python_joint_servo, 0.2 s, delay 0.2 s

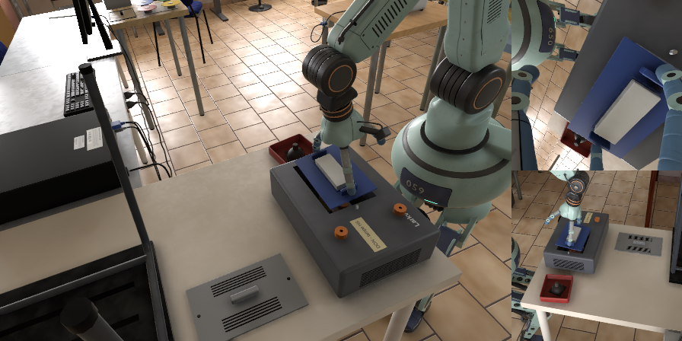R joints 17 3 118 2 65 3, 286 -91 149, -29 6 -96, 89 -34 -29, 142, tips 0 -85 145, 75 43 144, -76 43 144. Torso joints 138. Base. Camera 825 254 664, -46 -60 -65, -74 67 -9
arm.servo_j([0.291, 0.052, 2.064, 0.039, 1.130, 0.045])
arm.gripper.move(0.142)
arm.move_thumb(0.000, -0.085, 0.145)
arm.move_index(0.075, 0.043, 0.144)
arm.move_middle(-0.076, 0.043, 0.144)
torso.move(0.138)
base.move(0.000, 0.000, 0.000)

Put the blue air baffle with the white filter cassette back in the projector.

arm.servo_j([0.284, 0.060, 2.063, 0.032, 1.123, 0.048])
arm.move_index(0.053, 0.039, 0.151)
arm.move_middle(-0.053, 0.040, 0.151)
